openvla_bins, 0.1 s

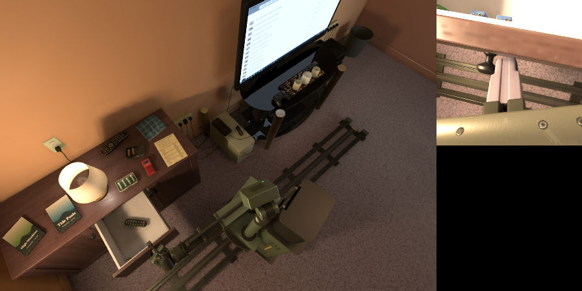R -355 604 1326, -53 10 84, 52 -75 41, 0. Base. Camera 2093, 1 -47 -88

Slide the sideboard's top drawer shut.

123 122 131 130 129 129 0 128 128 128
